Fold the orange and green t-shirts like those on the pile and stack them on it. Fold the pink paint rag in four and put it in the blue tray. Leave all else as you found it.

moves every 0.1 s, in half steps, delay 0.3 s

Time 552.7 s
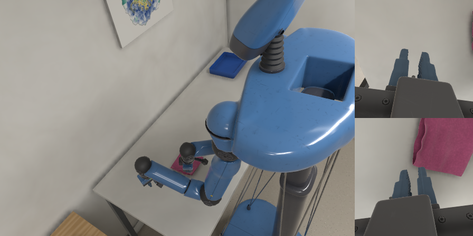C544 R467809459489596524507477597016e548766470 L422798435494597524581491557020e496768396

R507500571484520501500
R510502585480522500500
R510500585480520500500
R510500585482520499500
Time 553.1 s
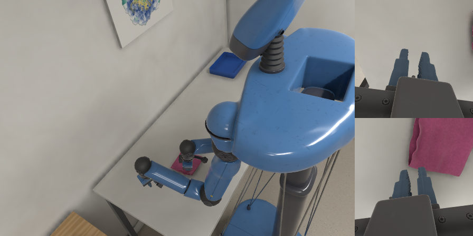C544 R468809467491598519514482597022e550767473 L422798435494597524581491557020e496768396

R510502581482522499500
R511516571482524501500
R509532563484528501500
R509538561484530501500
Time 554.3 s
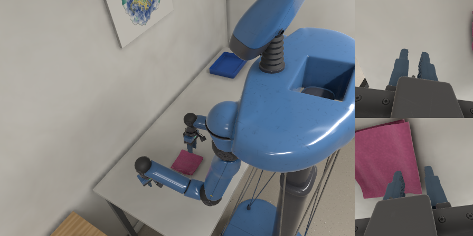C544 R473818500491599493552511585035e554768484 L422798435494597524581491557020e496768396

R496534496
R496536496500498498500
R498532496
R500524498
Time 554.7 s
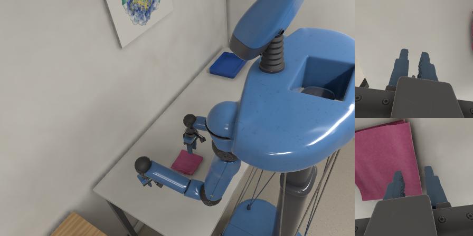C544 R472822500492599493551510585035e554768484 L422797435494597524581491557020e496768396

R502520500
R500518500
R500514500
R500508500
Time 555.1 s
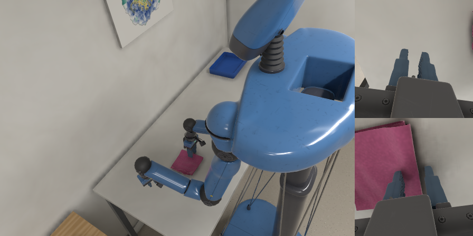C544 R472828500493599493551510586035e553768484 L422798435494597524581491557020e496768396

hold
hold
hold
R498506496498500500466
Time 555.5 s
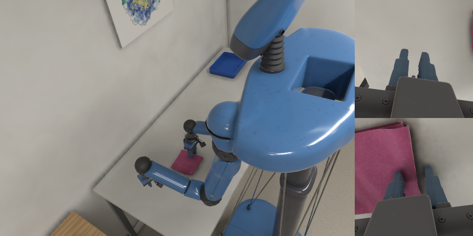C544 R472829500493600493551510586035e553767484 L422797435494597524581491557020e496768396

R495506492
R493506487496500502500
R491504485494500504500
R495502488496500504500
R497504490496500504500
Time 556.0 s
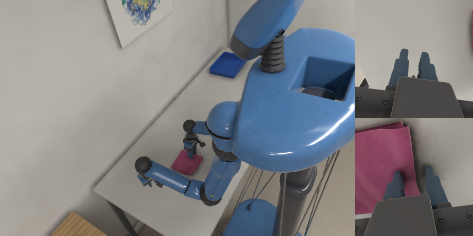C544 R471829499494600492551510586023e552767484 L422797435494597524581491557020e496768396

hold
hold
R500504498
hold
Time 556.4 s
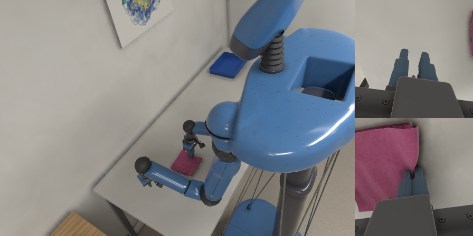C544 R470829496491599489550514585005e553767484 L422798435494597524581491557020e496768396

hold
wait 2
R500494498502500498500
R500482498504500496500
R498476498504500496500
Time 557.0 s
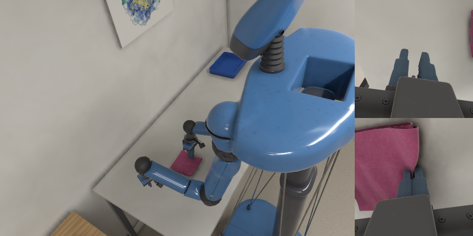C544 R470829496491599489550515585005e553767484 L422797435494597524581491557020e496768396

R498472496504500498500
R496472494504500498500
R497476492504500498500
R495476492504500498500
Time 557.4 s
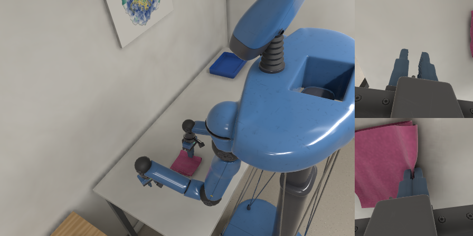C544 R469825496493599491550511586004e552767484 L422798435494597524581491557020e496768396

R495476490504500498500
R495474492506502498500
R495476490
R495476490504500498500
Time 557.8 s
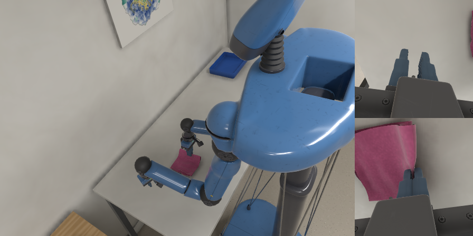C544 R468820494494600494551508586004e550767483 L422797435494597524581491557020e496768396

R497478492504500498500
R496486496
hold
hold
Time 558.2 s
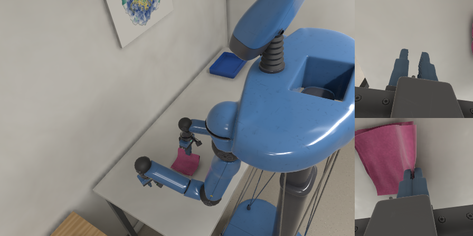C544 R467814492495600498551505586004e549766482 L422797435494597524581491557020e496768396

hold
hold
R497488492502500500500
R491476485
R489470483
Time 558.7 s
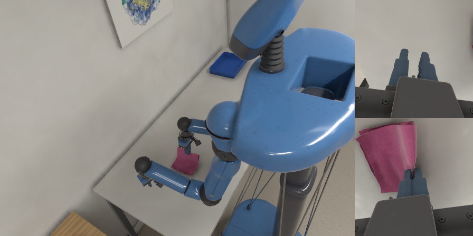C544 R467813492495600498551504586004e548766482 L422798435494597524581491557020e496768396

R491472483
R491472483
R489472485502500502500
R489472487
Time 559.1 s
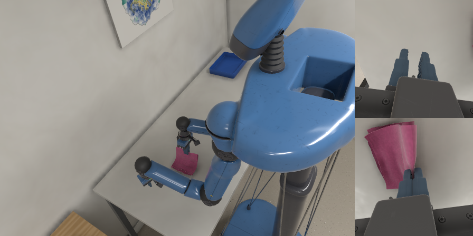C544 R465808489495600499551504586004e546766481 L422798435494597524581491557020e496768396

R489472487
R486468493500500502500
R484466499498498504500
R482466501498498504500
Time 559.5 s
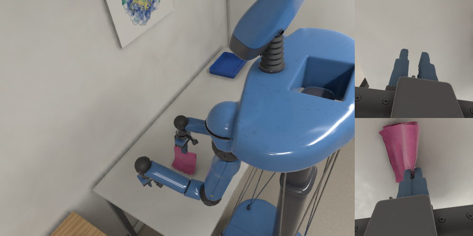C544 R463802485494600500551503586004e543764480 L422798435494597524581491557020e496768396

R482468505500500504500
R481470511500502504500
R481474517
R478478524500500502500
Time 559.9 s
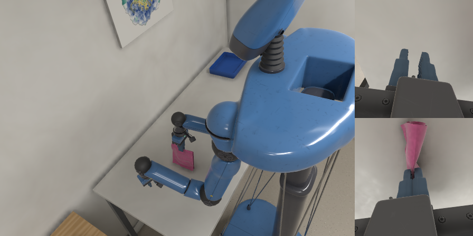C544 R459795485491600499550506586004e539763481 L422798435494597524581491557020e496768396

R475484532
R475486536
R477484536500502500500
R477484538
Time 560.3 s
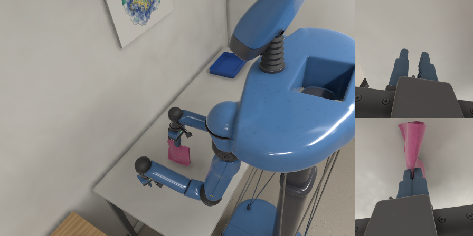C544 R454789489489599498551507586004e534760483 L422798435494597524581491557020e496768396

R477484536
R477484536502502500500
R477484532
R486492521
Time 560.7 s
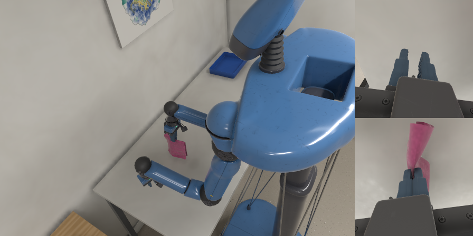C544 R449786498489599498552507585004e528757487 L422798435494597524581491557020e496768396

hold
hold
R502498498
hold
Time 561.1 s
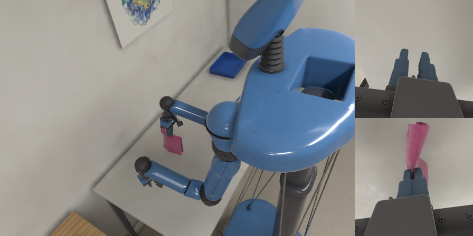C544 R445784504489599499552507585004e525754489 L422798435494597524581491557020e496768396

hold
hold
hold
hold
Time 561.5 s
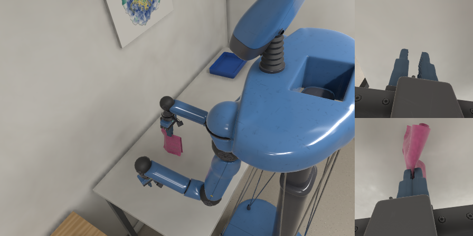C544 R445784503489599499552507585004e525754489 L422797435494597524581491557020e496768396

hold
hold
hold
hold
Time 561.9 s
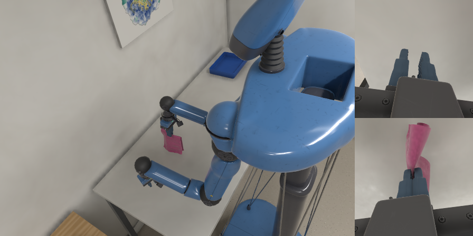C544 R445784503489599499552507585004e525754489 L422798435494597524581491557020e496768396

hold
hold
hold
hold
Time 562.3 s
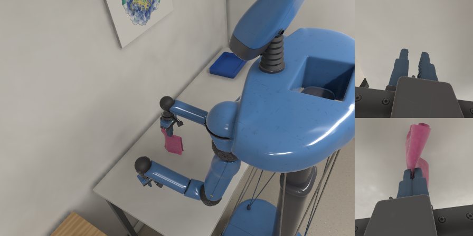C544 R445784503489599499552507585004e525754489 L422798435494597524581491557020e496768396

hold
hold
hold
hold
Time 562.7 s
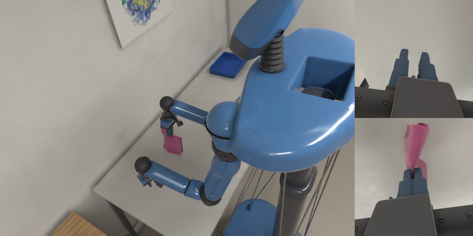C544 R445784503489599499552507585004e525754489 L422798435494597524581491557020e496768396

hold
hold
hold
hold
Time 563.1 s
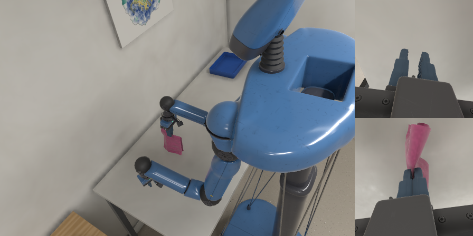C544 R445784503489599499552507585004e525754489 L422798435494597524581491557020e496768396

hold
hold
hold
hold
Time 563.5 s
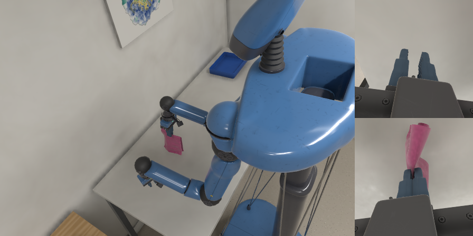C544 R445784503489599499552507585004e525754489 L422798435494597524581491557020e496768396

hold
hold
hold
hold
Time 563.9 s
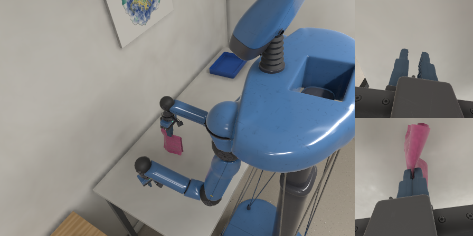C544 R445784503489599499552507585004e525754489 L422798435494597524581491557020e496768396

hold
hold
hold
B500498500
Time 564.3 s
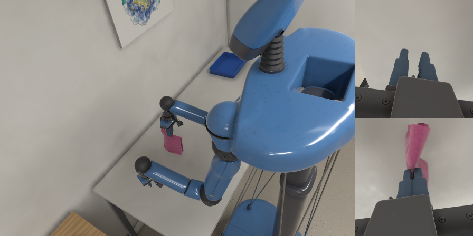C544 R445784503489599499552507585004e525754489 L422798435494597524581491557020e496768396

B500494500
B500489500
L502498502 B500484500
B500478500
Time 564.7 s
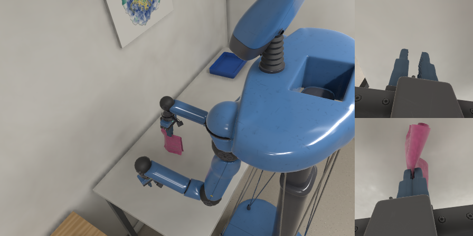C544 R445784504489599499552507585004e525754490 L422798435494597524581491557020e497768396

B500473500
B500469499
B500464499
B499460500
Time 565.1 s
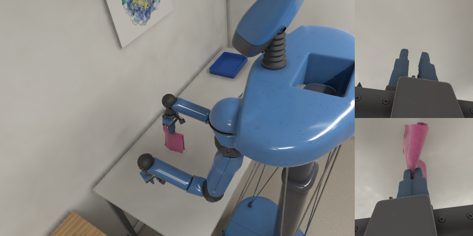C544 R450784510489599499552507585004e530754498 L426798442494597524581491557020e502768404

B499456500
B500452499
B500448499
B500445500
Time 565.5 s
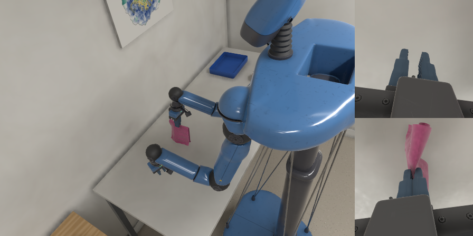C544 R459784524489599499552507585004e540754512 L435798456494597524581491557020e511768419

B499442500
B499440499
B500438499
B500436500
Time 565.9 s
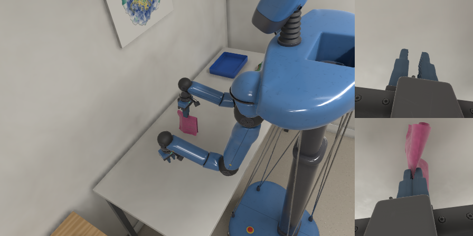C544 R472784545489599499552507585004e554754533 L448798476494597524582491557020e525768439

B500434500
B499434499
B499433499
B499432499
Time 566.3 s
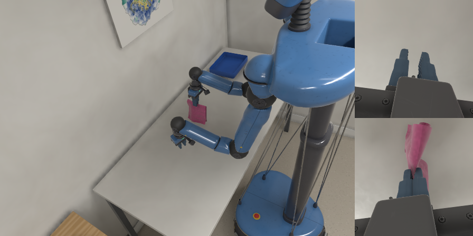C544 R488784568489599499553507585004e570754557 L464798500494597524582491557020e540768463

B500433500
B500433500
B500434499
B499436499
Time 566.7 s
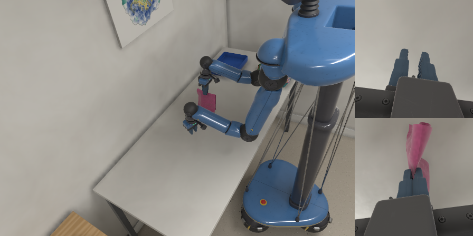C544 R505784594489599499553507585004e587754582 L481797525494597524582491557020e557768488

B499438499
R500498498 B500440500
B500442500
B500445499
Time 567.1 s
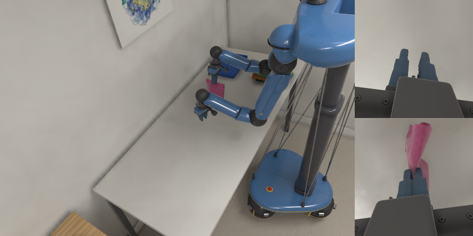C544 R521784618489599499553507585004e603754606 L497798550494597524582491557020e573768513

B499448499
B500452500
B500456500
B500460499
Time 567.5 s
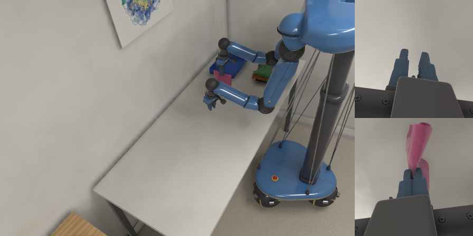C544 R536784640489599499553507584004e617754626 L511797571494597524582491557020e587768533

B499464499
B500469500
B500474500
B500479500
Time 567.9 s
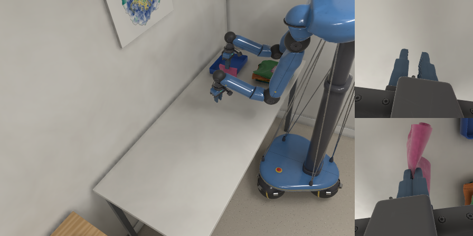C544 R547784656489599499553507584004e627754642 L522797588494597524582491556020e597768549

B500484500
B500488500
B500494500
hold
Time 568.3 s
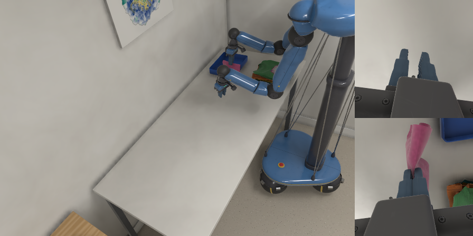C544 R553784665489599499553507584004e632754650 L528797597494597524582491556020e602768557

hold
hold
hold
hold
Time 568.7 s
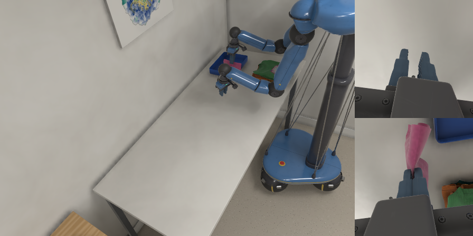C544 R554784667489599499553507584004e633754651 L530797599494597524582491556020e603768558

hold
hold
hold
hold
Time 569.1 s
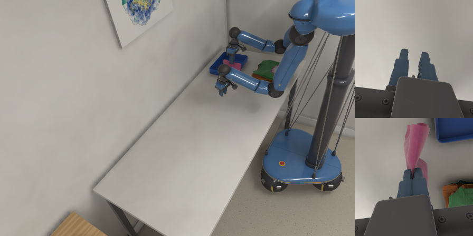C544 R554784666489599499553507584004e633754651 L529798598494597524582491556020e603768558

hold
hold
hold
hold
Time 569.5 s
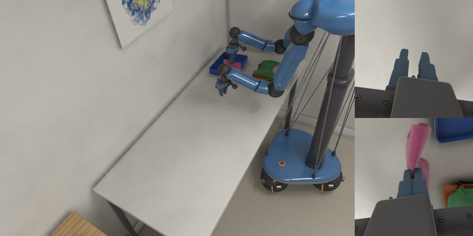C544 R554784666489599499553507584004e633754651 L529798598494597524582491556020e603768558

hold
hold
hold
hold
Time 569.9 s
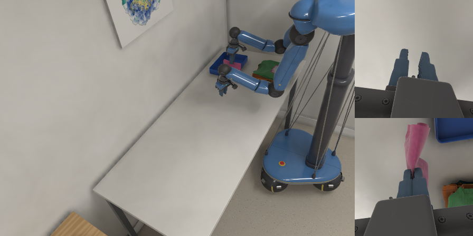C544 R554784666489599499553507584004e633754651 L529797598494597524582491556020e603768558

hold
hold
hold
hold
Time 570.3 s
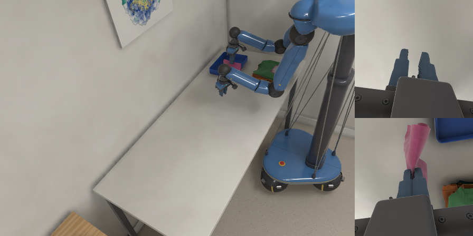C544 R554784666489599499553507584004e633754651 L529798598494597524582491556020e603768558

hold
hold
hold
hold
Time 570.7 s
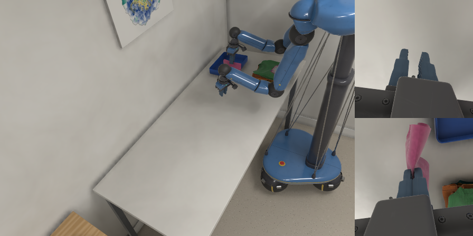C544 R554784666489599499553507584004e633754651 L529798598494597524582491556020e603768558

hold
hold
hold
hold
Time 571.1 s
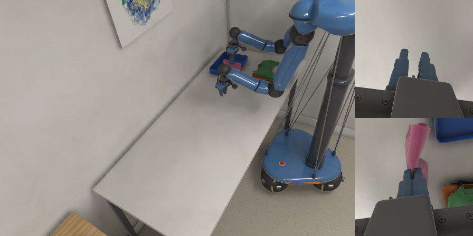C544 R554784666489599499553507584004e633754651 L529798598494597524582491556020e603768558

hold
hold
hold
hold
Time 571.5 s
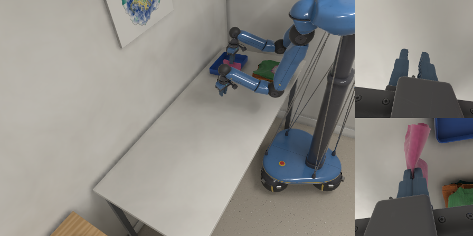C544 R554784666489599499553507584004e633754651 L529798598494597524582491556020e603768558

hold
hold
hold
hold
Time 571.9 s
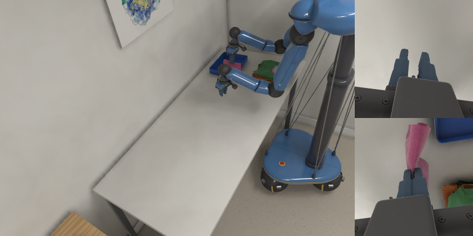C544 R554784666489599499553507584004e633754651 L529798598494597524582491556020e603768558

hold
hold
hold
hold
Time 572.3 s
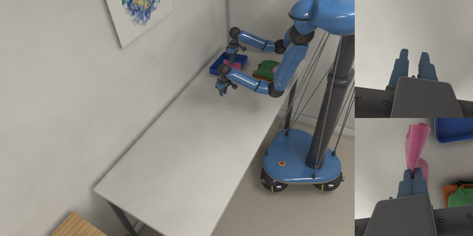C544 R554784666489599499553507584004e633754651 L529798598494597524582491556020e603768558

R498498502
R485492511
R470484522500500502500
R464480525
R464482527
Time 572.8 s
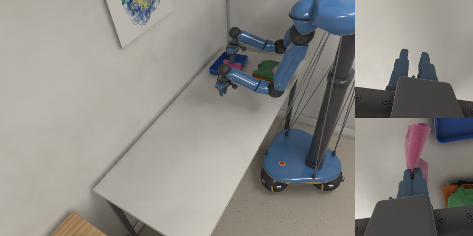C544 R553784667489599499553507584004e632753652 L529797598494597524582491556020e603768558

R466482527500500502500
R466480525
R466480525500500502500
R464480525498500502500
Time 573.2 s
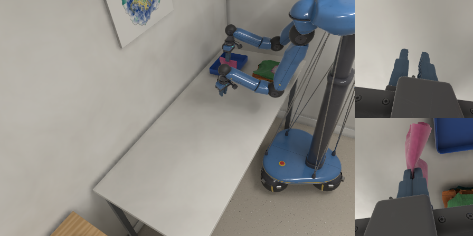C544 R545780673488599499553508584004e625747655 L529798598494597524582491556020e603768558

R464482525
R464480525500500502500
R466480525
R468482524500500502500
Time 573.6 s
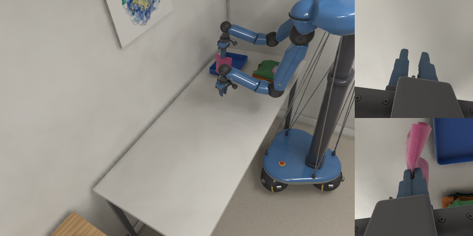C544 R537776678487599497553509584004e618739659 L529797598494597524582491556020e603768558

R481488515
hold
hold
hold
